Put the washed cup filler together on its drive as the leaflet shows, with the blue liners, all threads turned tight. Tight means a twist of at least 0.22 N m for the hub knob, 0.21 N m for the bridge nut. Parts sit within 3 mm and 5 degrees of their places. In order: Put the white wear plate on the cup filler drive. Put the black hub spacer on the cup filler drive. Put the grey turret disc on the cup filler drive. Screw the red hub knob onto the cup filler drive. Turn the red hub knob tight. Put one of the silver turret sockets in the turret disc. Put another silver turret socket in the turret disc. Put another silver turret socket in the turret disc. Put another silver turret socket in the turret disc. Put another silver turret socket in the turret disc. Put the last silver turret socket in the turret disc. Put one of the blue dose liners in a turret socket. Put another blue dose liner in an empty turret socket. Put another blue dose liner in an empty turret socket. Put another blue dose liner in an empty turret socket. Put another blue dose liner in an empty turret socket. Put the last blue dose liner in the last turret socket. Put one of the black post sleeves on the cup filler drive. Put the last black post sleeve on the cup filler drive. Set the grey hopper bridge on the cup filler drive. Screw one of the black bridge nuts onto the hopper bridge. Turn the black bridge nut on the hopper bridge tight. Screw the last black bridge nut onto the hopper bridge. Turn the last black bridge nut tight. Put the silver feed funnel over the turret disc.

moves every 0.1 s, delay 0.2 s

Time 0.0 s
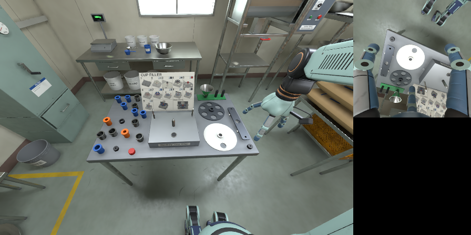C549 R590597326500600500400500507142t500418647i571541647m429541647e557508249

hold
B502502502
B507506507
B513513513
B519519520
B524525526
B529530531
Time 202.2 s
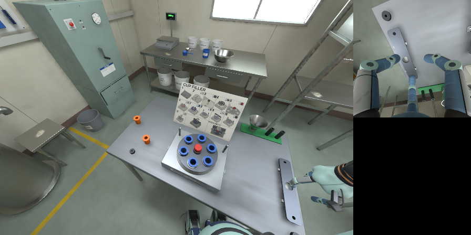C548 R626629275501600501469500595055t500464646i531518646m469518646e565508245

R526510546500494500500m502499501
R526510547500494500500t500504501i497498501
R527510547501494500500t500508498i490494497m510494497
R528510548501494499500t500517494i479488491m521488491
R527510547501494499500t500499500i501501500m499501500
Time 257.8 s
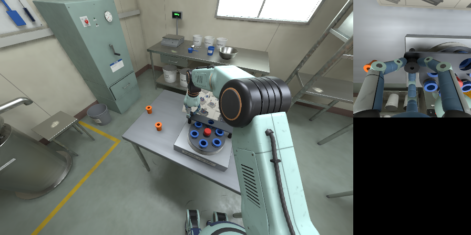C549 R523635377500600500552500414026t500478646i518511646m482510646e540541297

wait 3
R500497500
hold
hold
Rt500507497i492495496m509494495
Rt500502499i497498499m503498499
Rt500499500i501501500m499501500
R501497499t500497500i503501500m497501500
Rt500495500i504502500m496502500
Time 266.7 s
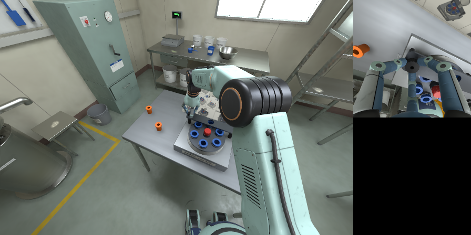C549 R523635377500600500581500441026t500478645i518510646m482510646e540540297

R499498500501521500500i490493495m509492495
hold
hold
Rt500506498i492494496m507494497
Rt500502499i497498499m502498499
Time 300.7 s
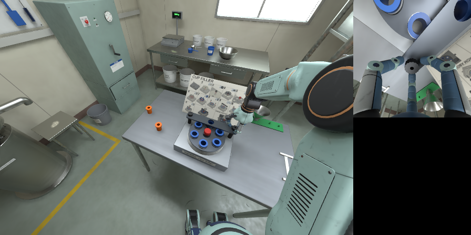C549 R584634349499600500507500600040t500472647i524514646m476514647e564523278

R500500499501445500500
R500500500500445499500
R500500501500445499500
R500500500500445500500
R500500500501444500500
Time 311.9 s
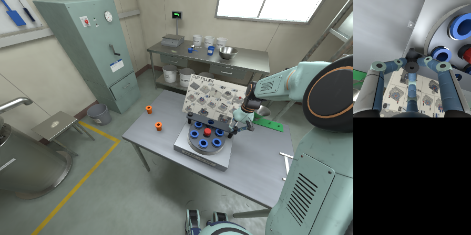C549 R584635348499600500421499561026t500479646i518510646m482511646e564523278

R500499500499555501500
R500499500500555501500m510491495
R500498499500556500500
R500498499499555500500
R500499500499556501500
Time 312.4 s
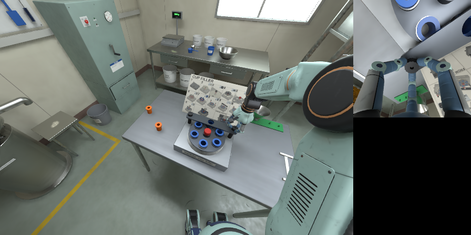C549 R584635348499600501522500598026t500479646i518510646m482511646e564523278

R500499500500556500500
R499498499500555500500
R499498499500555500500
R500499500500556501500
R499498500500555501500
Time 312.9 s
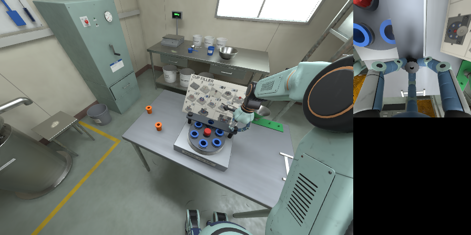C549 R584635348499600501591501541026t500479646i518510646m481511646e564522278

R499498500500556500500
R499499500499555500500m510490494
R499498500500555501500
R499498500500555500500
R499498500500555500500
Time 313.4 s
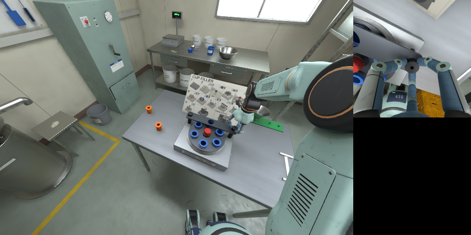C549 R584635348499600501581501442026t500479646i518510646m481511646e564522278

R499498500500555500500
R500498500500543501500
R500498501500521500500
R500498501500505500500
hold
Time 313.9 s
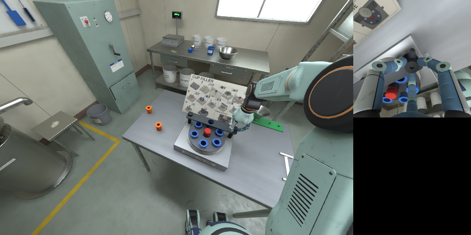C549 R584635348499600501499501400026t500479646i518510646m481510646e564522278

R500498500500500500500
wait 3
Rt500507497i492496496m507493496
Rt500502499i497499499m502497499
Rt500499500i501501500m499501500
Rt500497500i503501500m497501500
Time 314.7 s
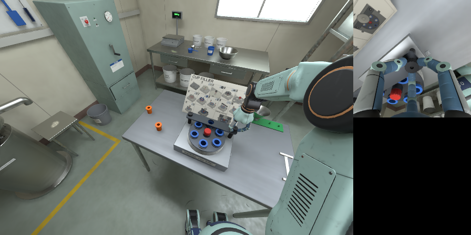C549 R584635348499600501494501400027t500478646i518510646m481510646e564522278

Rt500495500i504502500m496502500
hold
Ri503502500m498502500
Rt500499500m499501500
R499501500500496500500t500499500i502501500m499501500
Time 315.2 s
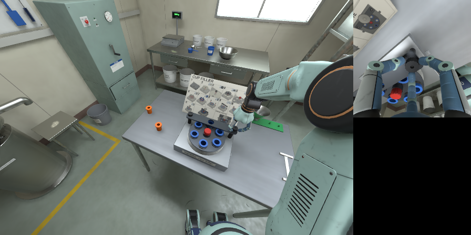C549 R584634348499600501494501400037t500473646i522513646m477513646e564522278

R499501500500477500500
R500500500500457500500
R501500500500447500500
R500500500501445500500
R500500500501444500500
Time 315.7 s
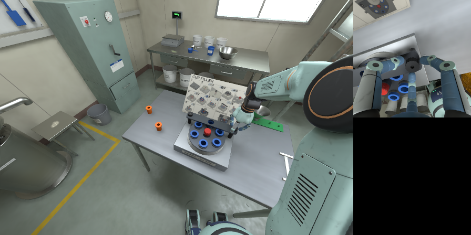C549 R584634348499600501536501407040t500472646i524514646m476514646e564522278

R500499500501444499500
R500500500501445499500
R500500500500445500500
R500500500500445500500
R500500500500445500500
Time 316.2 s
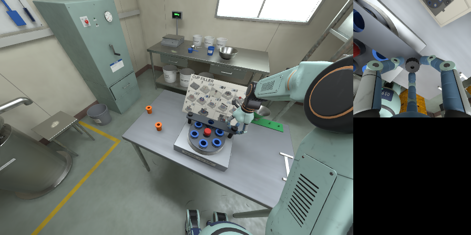C549 R584634348499600501599501484040t500472646i524514646m476514646e564522278

R500500500501445500500
R500500500501445500500
R500500500500444499500
R500500500500444499500
R500500500500445500500
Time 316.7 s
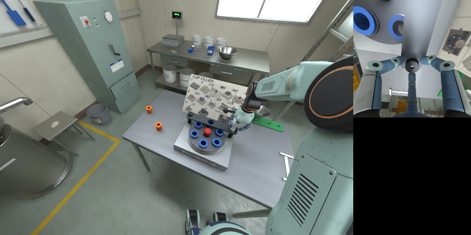C549 R584634348499600501564500577040t500472646i524514646m476514646e564522278

R500500500500446500500
R500500500501445500500
R500500500501445500500
R500500500500445499500
R500500500500444499500
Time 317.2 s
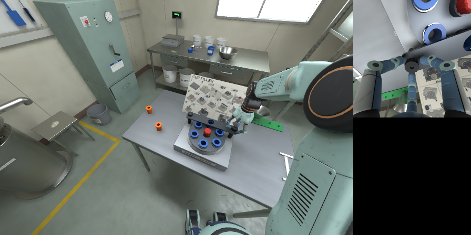C549 R584634348499600501457499590040t500472646i524514646m476514646e564522278

R500500500501445500500
R500500500501445500500
R500500500500445499500
R500500500500445499500
R500500500501445500500
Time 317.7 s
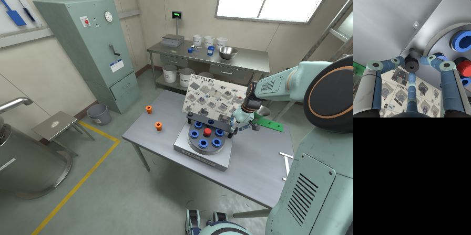C549 R584634348499600501402499519040t500472646i524514646m476514646e564522278

R500500500501445500500
R500500500501444499500
R500500500500449499500
R500499500500468500500
R500500500500488500500
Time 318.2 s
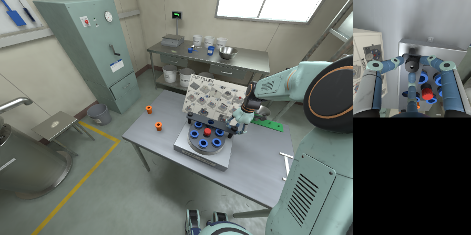C549 R584634348500600501439500420040t500472646i524514646m476514646e564522278

hold
R500500500
Rt500505500i496498500m505497500
Rt500511500i490495500m510494500
Rt500508500i493496500m507496500
Rt500502499i496498498m504498498
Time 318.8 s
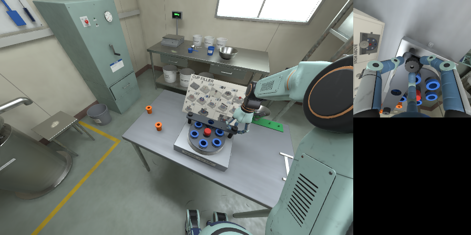C549 R584634348500600501448500414038t500473646i524513646m476513647e564522278

Rt500505497i493496496m508496495
Rt500509495i488493493m512493493
R500500500500504500500i489493495
R500500500500523500500
R500499500500543500500m510493495
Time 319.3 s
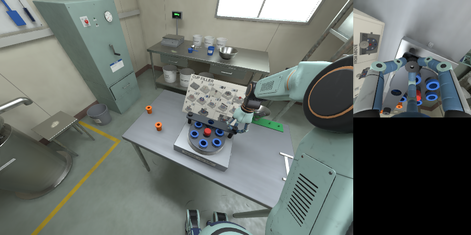C549 R584634348500600501447500415026t500478646i518511645m482510646e564522278

R500499500500553501500i489495495
R500500500500555501500
R500500500499555500500
R500500500499555500500
R500500500500556501500
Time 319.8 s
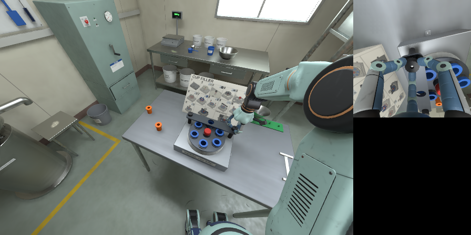C549 R584634348499600501404499473026t500478646i518510646m482511646e564522278

R500500499500556501500
R500500499499555501500
R500500500499556500500
R500499500499555500500
R500499500500555501500i490494495m510492495
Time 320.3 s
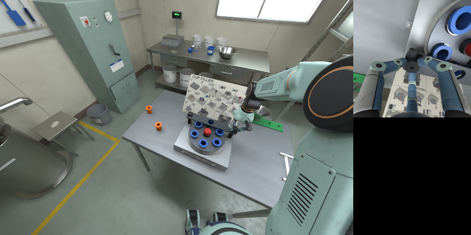C549 R584634348499600500435499576026t500478645i518511646m482511646e564523278

R500500500500555501500
R500499500500555500500
R500499500499555500500
R500499500500556501500
R500499500500556501500
